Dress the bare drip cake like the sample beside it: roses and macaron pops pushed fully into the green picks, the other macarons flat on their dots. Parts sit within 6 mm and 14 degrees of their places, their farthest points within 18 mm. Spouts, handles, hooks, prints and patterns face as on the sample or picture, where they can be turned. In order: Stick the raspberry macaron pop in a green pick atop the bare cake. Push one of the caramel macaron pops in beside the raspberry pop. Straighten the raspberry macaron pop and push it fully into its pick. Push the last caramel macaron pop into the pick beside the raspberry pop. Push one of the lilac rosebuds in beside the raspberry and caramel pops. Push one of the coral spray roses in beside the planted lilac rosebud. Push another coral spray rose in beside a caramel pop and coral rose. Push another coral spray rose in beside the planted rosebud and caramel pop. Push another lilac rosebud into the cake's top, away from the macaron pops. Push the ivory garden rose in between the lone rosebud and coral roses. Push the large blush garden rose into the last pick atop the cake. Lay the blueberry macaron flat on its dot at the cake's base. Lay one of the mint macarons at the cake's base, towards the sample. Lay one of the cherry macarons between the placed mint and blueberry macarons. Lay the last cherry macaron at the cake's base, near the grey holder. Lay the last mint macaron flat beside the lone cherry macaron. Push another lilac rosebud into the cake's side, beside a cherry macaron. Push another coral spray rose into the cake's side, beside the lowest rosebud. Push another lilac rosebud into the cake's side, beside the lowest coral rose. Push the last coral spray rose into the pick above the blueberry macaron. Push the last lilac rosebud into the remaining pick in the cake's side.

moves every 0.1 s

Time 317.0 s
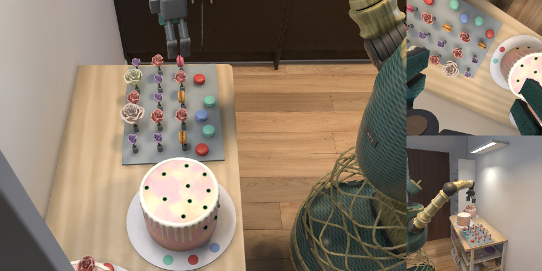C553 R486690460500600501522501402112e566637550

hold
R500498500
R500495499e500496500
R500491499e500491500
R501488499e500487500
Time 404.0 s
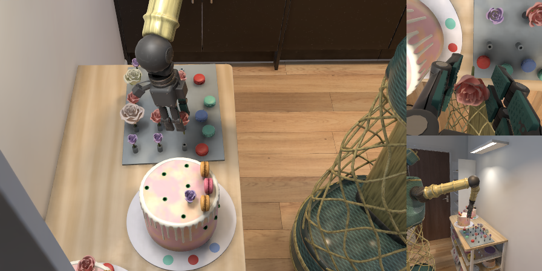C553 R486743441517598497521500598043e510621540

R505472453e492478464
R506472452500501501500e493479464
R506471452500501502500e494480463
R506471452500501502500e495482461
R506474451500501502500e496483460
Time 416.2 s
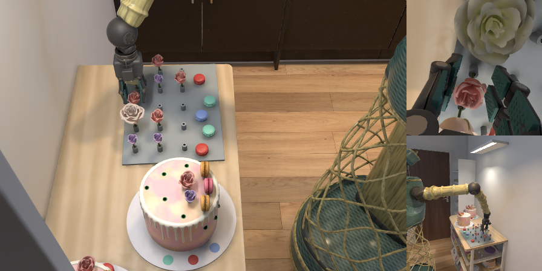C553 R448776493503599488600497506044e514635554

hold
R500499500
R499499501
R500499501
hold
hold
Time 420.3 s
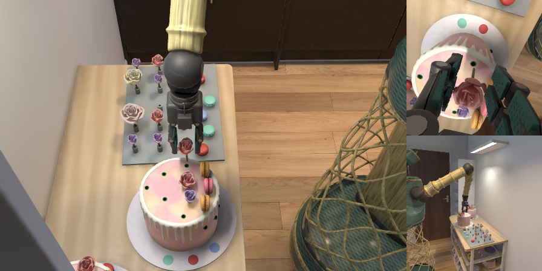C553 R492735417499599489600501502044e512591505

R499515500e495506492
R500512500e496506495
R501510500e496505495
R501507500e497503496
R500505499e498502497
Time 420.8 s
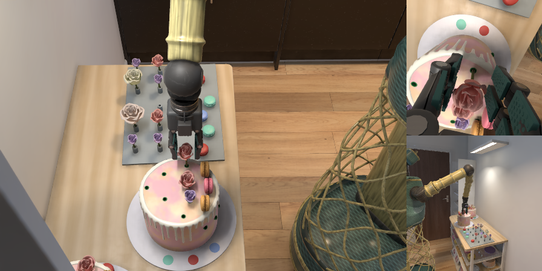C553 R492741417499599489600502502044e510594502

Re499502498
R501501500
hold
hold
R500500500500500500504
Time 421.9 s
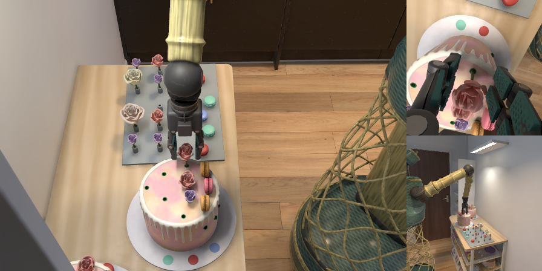C553 R492741417499599490600501502048e510593501

R501473491506500499500e507487493
R501478485507500499500e504491484
R500488489505500499500
hold
R500500500
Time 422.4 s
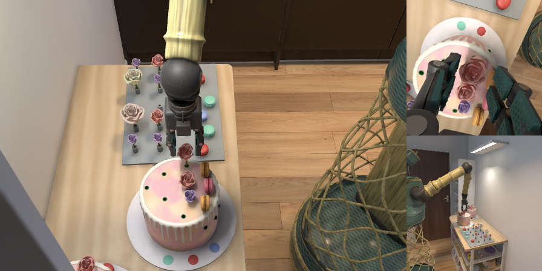C553 R492731413500600499600500502048e513589497

R500499501500500500460
hold
hold
hold
hold
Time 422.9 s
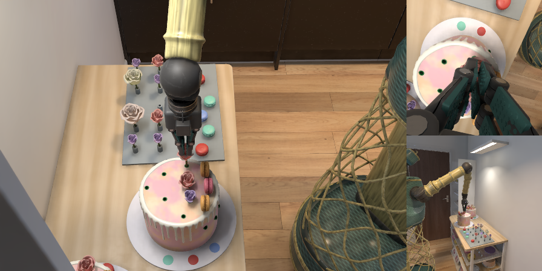C553 R492731413500600499600500502005e513589497

R500500500
R500502499
R501509499
R501517500
R500521500
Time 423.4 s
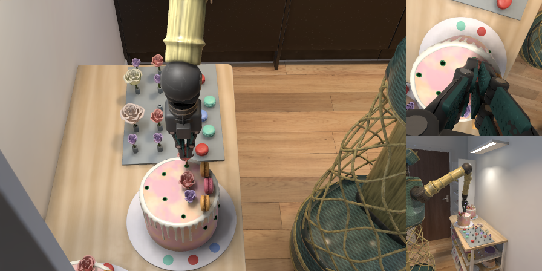C553 R492733413500600499600500502005e512590495

R500523500e493511489
R500520500500500500497e493510491
R501515500e495508493
R501508500e498504496
R500506501500500500507e499503498
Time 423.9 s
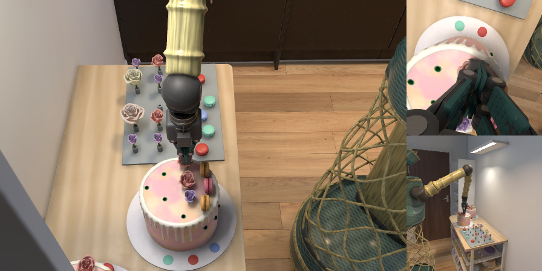C553 R492741413500600499600500502000e509594491

R500505500e499502498
Re499501499
hold
hold
hold
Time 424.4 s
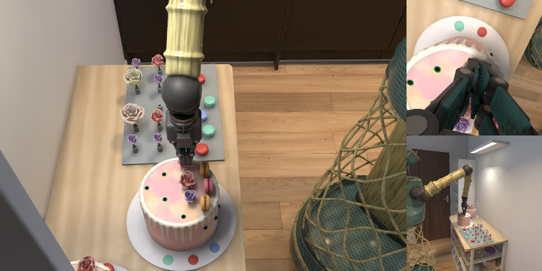C553 R492742413500600500600500502004e509594491

R500495500500500501513
R500487501500501501500
R500481502500504500500e506490511
R499479504500507500539e507490514
R497485511500512500500
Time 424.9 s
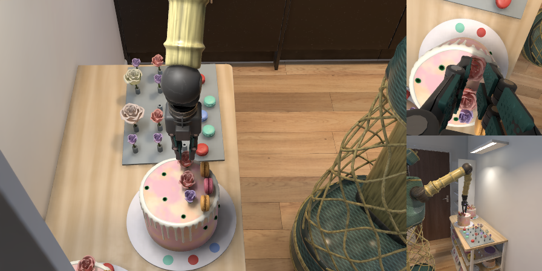C553 R492735414500600499600500496028e512590495

R494494517500517500500
R493502521499519501500
R492506524500519501500
R493508525500519500500e502498508
R492510525500519500500e501499509
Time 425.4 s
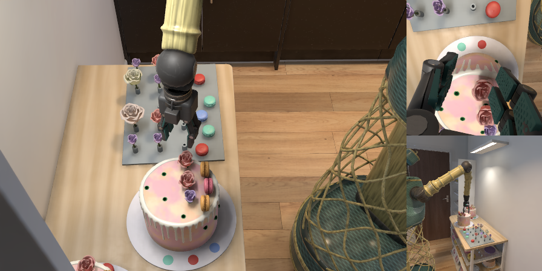C553 R488736426498600499593501463055e515586500

R491512526500519501500e501499506
R491513527500520501500e501499503
R492513527500520501500
R492513526499519501500
R492513526499519501500
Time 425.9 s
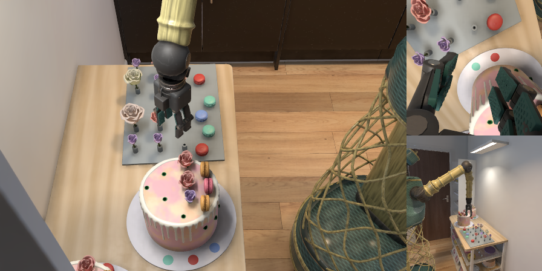C553 R483743440497600498573501431055e515586502

R492513527500519500500
R492513527500519500500
R492514527500519501500e498503500
R492514527500519501500e498504500
R492513527500519500500
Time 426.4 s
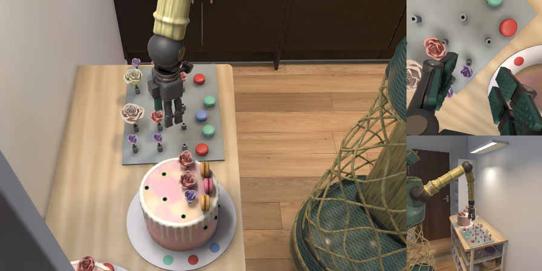C553 R478750455495600499543501410055e514587503

R492513527500519500500
R491513525500519501500
R491513524500518501500
R493513522500516501500
R496514514500510501500
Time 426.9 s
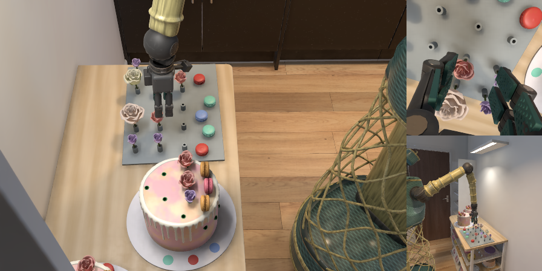C553 R473758469494600499510500401055e512590502

R498513506500504500500
R500508501
hold
R501499499
hold
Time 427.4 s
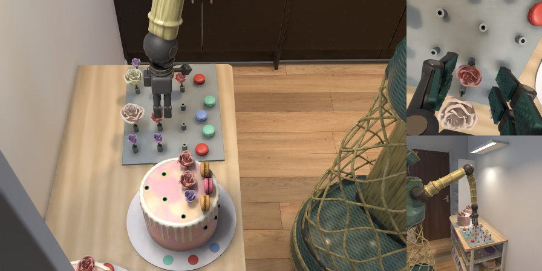C553 R472761471494600500507500400055e511593501

R500500499
R499506501
R497513502e493511497
R497521502500501501500e490517492
R497527502e488521488
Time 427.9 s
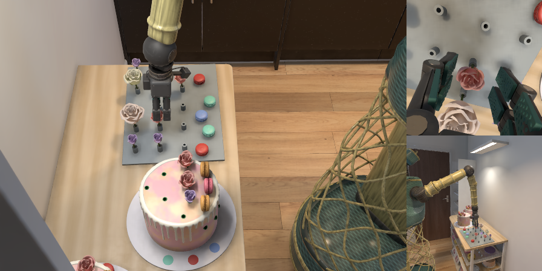C553 R471767471494600500507500400055e508597499

R498522501e490518489
R499513499e494511492
R501505499e497505495
Re499501498
hold
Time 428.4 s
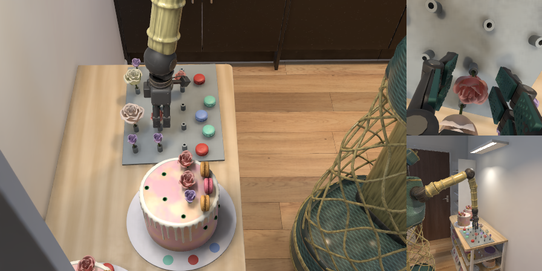C553 R471774471493600500506500400055e505603496

R500500500500500500491
hold
hold
hold
hold
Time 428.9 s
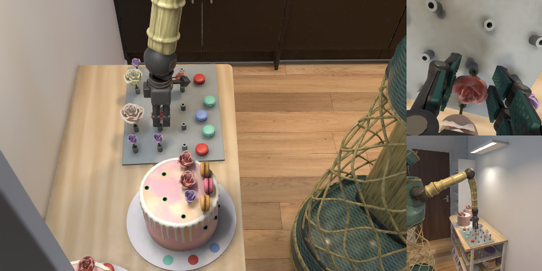C553 R471774471493600500506500400046e505603496

hold
hold
R500500500500500500497
hold
hold
hold
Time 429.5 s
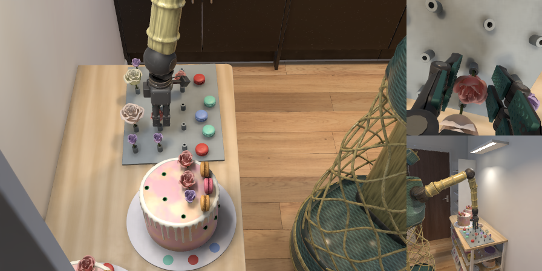C553 R470774472493600500506500400044e505603496

hold
hold
hold
R500501500
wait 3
R500495500
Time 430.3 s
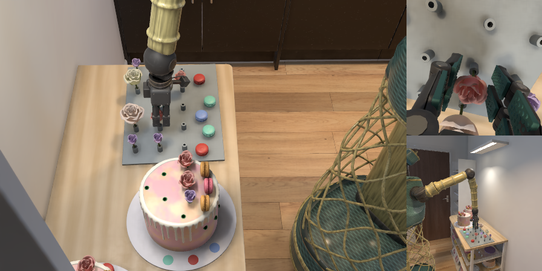C553 R470774472493600500506500400043e505603496

R500489499
R500483499
R500480500
R499479499
R499478499
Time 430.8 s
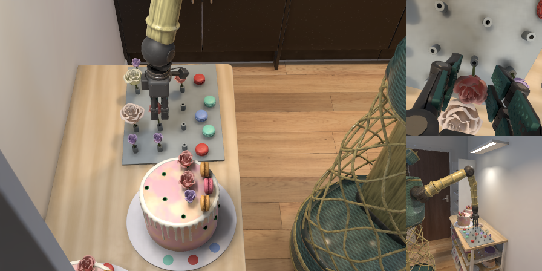C553 R470765472493600500506500400043e508597501

R500472499
R500464497
R503456490e520472514
R505452482e522469509
R507455472e521470496
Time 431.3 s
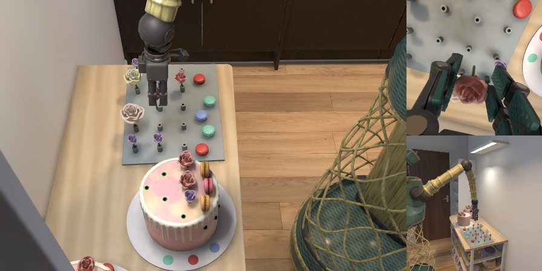C553 R471745468493600499506500400043e518583507

R510462463500500501500e517474484
R511472455500501501500e512480474
R513479450e508485467
R514484449e507488464
R513485448500500501500e507489463
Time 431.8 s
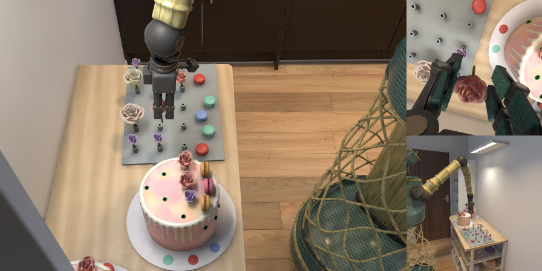C553 R477730444492600500505500400043e525572492

R513486449500501501500e507491465
R514485448e508492466
R514486448e509493467
R513486448500500501500e510494468
R513486449500501501500
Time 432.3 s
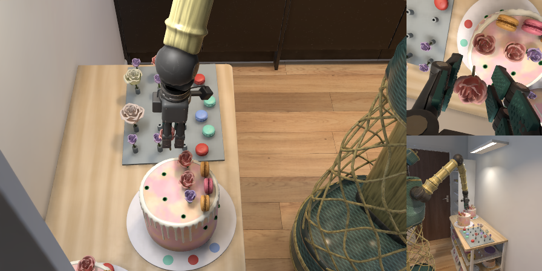C553 R485722413490599501504501400043e530567472

R513485448
R514486448
R514489448499500501500e509499468
R514497449499501501500e507504465
R512507451e505510461
